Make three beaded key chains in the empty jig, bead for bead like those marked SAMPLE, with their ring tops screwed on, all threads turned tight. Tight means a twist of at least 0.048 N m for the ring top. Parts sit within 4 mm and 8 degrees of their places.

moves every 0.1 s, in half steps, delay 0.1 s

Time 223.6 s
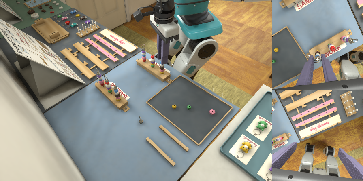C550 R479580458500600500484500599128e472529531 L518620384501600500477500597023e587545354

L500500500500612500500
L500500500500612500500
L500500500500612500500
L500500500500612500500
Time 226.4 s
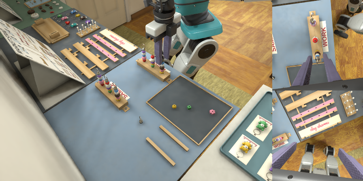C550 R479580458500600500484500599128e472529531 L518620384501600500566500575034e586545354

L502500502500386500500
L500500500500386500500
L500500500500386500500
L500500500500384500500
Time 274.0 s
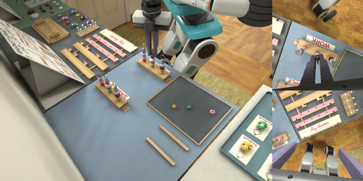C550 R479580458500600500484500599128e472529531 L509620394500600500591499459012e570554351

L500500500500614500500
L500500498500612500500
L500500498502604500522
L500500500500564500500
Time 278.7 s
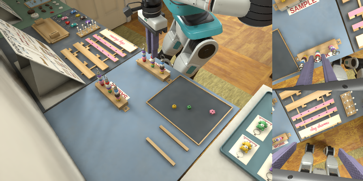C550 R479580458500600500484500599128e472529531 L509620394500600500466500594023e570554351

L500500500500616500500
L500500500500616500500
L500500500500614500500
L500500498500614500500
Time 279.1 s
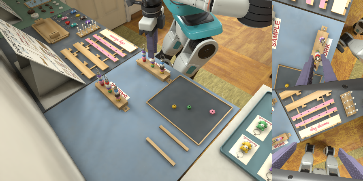C550 R479580458500600500484500599128e472529531 L509620394501600500551500586023e570554351

L500500498500614500500
L500500500500614500500
L500500500500614500500
L500500500500616500500
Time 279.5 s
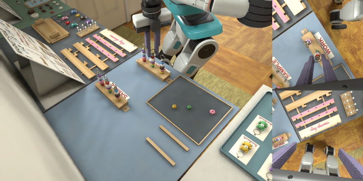C550 R479580458500600500484500599128e472529531 L509620394501600499600500506023e570554351

L500500500500616500500
L500500500500606502511
L500500500500566500500
L500500500500522500500
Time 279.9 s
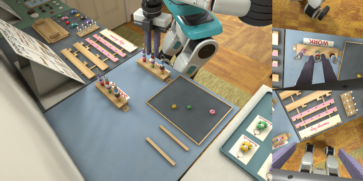C550 R479580458500600500484500599128e472529531 L509620394500600499580500440023e571553351

hold
L500500500500500500500
hold
L500500498500492500500
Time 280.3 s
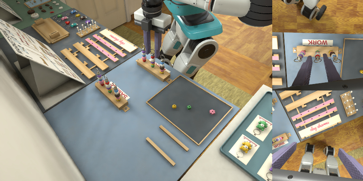C550 R479580458500600500484500599128e472529531 L509620394500600499578500437034e571553351

L500500500500456500500
L500500500500418500500
L500500500500400500500
L500500500500396500500
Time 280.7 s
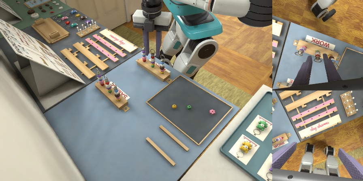C550 R479580458500600500484500599128e472529531 L509620394500600500599500484034e570554351

L500500500500396500500
L500500500500396500500
L500500500500396500500
L500500500500398500500
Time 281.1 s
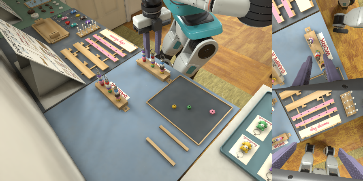C550 R479580458500600500484500599128e472529531 L509620394500600500580500560034e570554351

L500500500500398500500
L500500500500396500500
L500500500500396498500
L500500500500398498500
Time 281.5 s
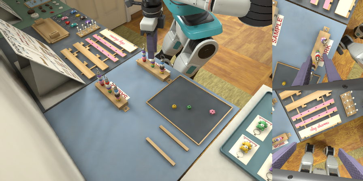C550 R479580458500600500484500599128e472529531 L509620394501600500514500599034e570554351

L500500500500398500500
L500500502500396500500
L500500502500396500500
L500500500500404500480
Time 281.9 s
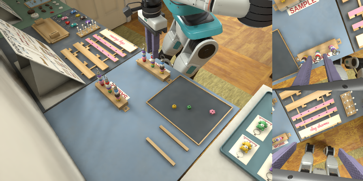C550 R479580458500600500484500599128e472529531 L509620394501600500448500585034e570554351

L500500500500442500500
L500500500500480500500
hold
hold
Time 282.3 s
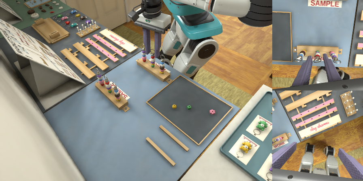C550 R479580458500600500484500599128e472529531 L509620394500600501421500561026e571554351

hold
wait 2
L500500500500548500500
L500500500500594500500
L500500500500610500500
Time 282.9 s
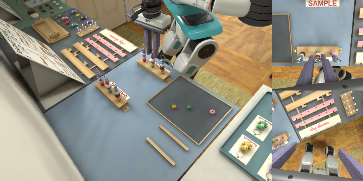C550 R479580458500600500484500599128e472529531 L509620394500600501431500572023e571554351

L500500500500612500500
L500500500500612500500
L500500500500610500500
L500500500500610500500
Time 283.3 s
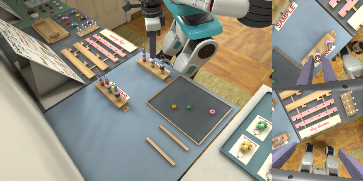C550 R479580458500600500484500599128e472529531 L509620394501600500508500600023e570554351

L500500500500612500500
L500500498500612500500
L500500498500612500500
L500500500500610500500
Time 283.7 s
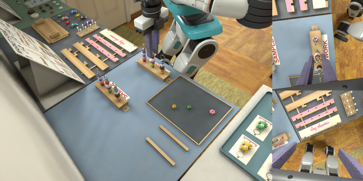C550 R479580458500600500484500599128e472529531 L509620394501600500580500559023e570555351

L500500500500610502500
L500500500500612502500
L500500500500608500500
L498500500500592500500
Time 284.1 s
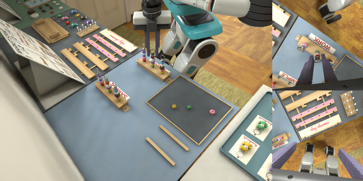C550 R479580458500600500484500599128e472529531 L509620394500600500598500479023e571554351

L498500500500574500500
L500500500500558500500
L500500500500546500500
L500500500500538500500
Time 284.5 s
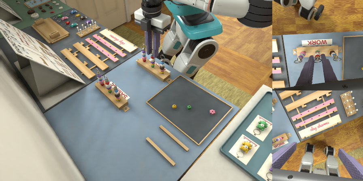C550 R479580458500600500484500599128e472529531 L509620394500600499570499428023e570554351

L500500500500530500500
L500500500500518500500
hold
hold
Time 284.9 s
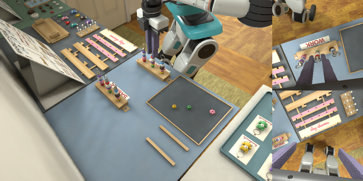C550 R479580458500600500484500599128e472529531 L509620394500600499552499415023e570554351

L500500500500502500512
hold
hold
hold
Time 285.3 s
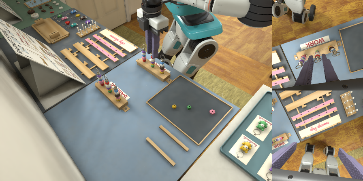C550 R479580458500600500484500599128e472529531 L509620394500600499551499414034e570554351

L500496500
L500480500
L500458500
L503428503
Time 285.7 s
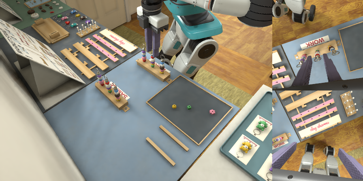C550 R479580458500600500484500599128e472529531 L509617394500600499551499414034e570554351

L510408508
L526408523502500500500
L541422538e473506500
L541446534e479502499
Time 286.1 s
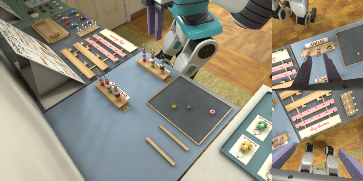C550 R479580458500600500484500599128e472529531 L513598398499600500551501414034e567555351

L530468524500500498500e482496500
L517486512e488498501
Le492502502
hold
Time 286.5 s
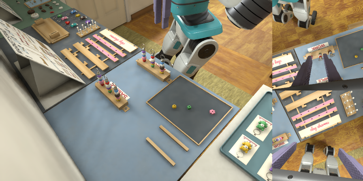C550 R479580458500600500484500599128e472529531 L518591402499600499551500414034e564554351

hold
hold
hold
hold
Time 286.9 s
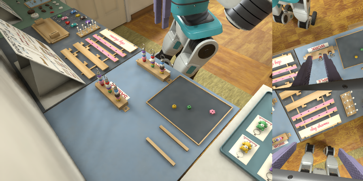C550 R479580458500600500484500599128e472529531 L518591402500600500551500414034e564555351

hold
hold
hold
hold
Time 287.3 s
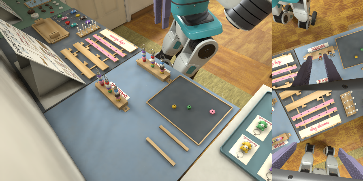C550 R479580458500600500484500599128e472529531 L518592402500600500551500414034e564555351

done
